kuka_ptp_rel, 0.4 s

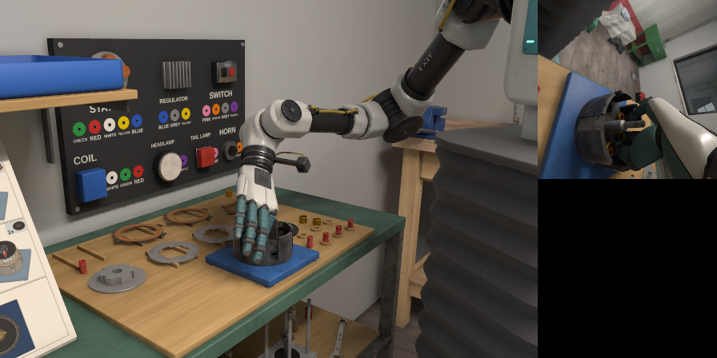R joints -9 44 113 77 -65 -86, 390 -295 53, 42 1 -91, 3 100 3, 62, tips 21 26 123, 20 67 126, 4 139 114, -16 134 108, -35 118 91. Torso joints 437. Base. Camera 650 473 405, -36 -89 -27, -93 37 1

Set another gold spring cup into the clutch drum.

PTP_REL {A1 0.06, A2 -0.06, A3 -0.05, A4 -0.02, A5 -0.07, A6 -0.02}
GRIP(59.1)
SET_thumb({thumb_x -6.4, thumb_y 6.8, thumb_z 2.6})
SET_index({index_x 1.5, index_y -0.8, index_z -1.0})
